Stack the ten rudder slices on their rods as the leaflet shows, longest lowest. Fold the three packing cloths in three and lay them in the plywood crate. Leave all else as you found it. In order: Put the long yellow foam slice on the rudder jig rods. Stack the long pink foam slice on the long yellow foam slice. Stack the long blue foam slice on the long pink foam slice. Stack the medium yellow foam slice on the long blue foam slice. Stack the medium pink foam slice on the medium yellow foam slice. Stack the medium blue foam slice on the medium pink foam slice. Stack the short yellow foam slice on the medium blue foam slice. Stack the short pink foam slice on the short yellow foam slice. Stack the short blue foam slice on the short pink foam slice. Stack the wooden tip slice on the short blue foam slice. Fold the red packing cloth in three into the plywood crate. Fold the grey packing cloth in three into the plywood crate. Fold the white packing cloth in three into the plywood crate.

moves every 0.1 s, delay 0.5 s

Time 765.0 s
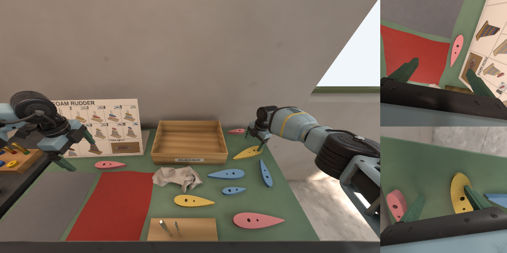C543 R591646367501600498535497406090e597569295 L399604318500600500500500600110e359542253 E500543

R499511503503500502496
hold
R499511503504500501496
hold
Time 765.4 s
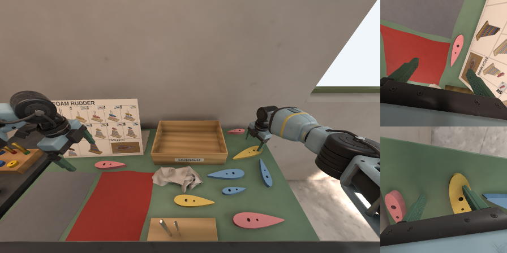C543 R591646367501600497535497406080e597569296 L399604318500600500500500600110e359542253 E500543

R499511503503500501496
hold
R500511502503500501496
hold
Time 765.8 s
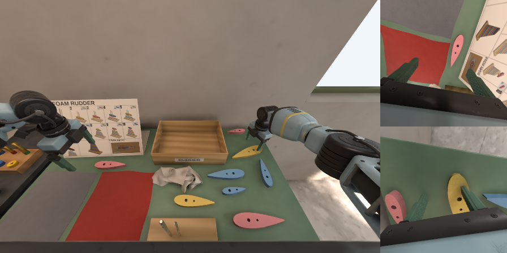C543 R591646367501600497535497406073e597569295 L399604318500600500500500600110e359542253 E500543

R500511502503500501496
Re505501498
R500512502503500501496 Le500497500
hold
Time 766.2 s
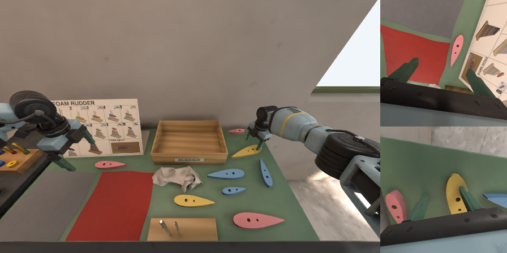C543 R591645367501600497535497406066e597569295 L399604318500600500500500600110e359542253 E500543

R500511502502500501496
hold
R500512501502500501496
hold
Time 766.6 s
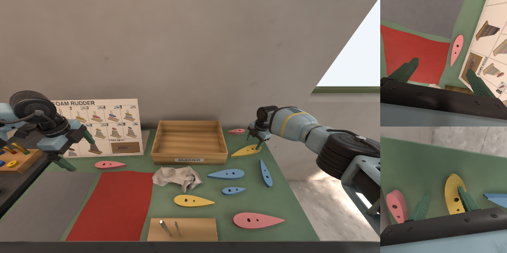C543 R591645367501600498535498406060e597568295 L399604318500600500500500600110e359541253 E500543

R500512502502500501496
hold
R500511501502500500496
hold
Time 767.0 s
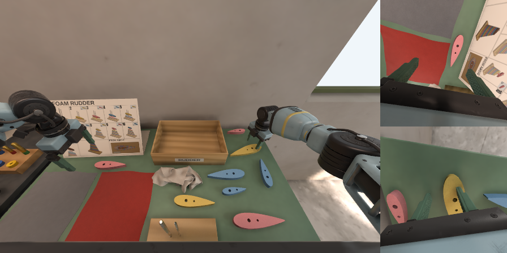C543 R591645367501600498535498406053e597567295 L399603318500600500500500600110e359541253 E500543

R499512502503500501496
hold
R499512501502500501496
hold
